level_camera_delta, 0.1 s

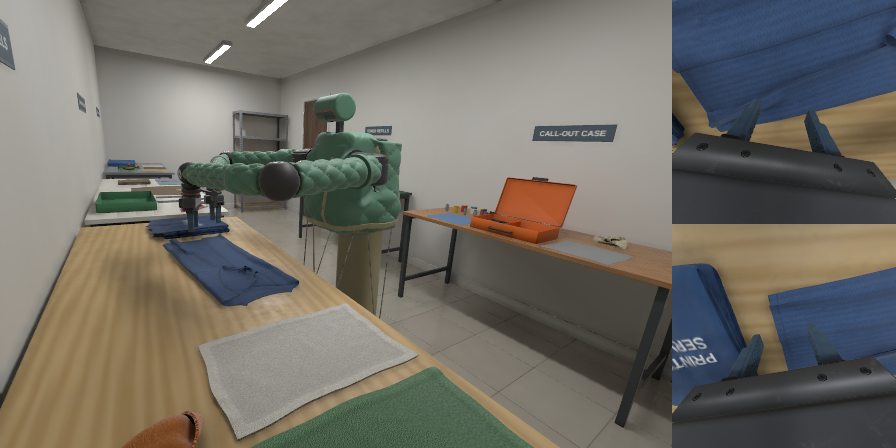R -551 359 1447, 0 100 0, 66 0 -75, 62. L -550 337 1213, 1 100 0, 21 0 -98, 62. Base. Camera 1264, 1 24 97, 100 -6 0

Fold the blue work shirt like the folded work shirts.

R502507501500500500500 L462512521500485501500 B500500500
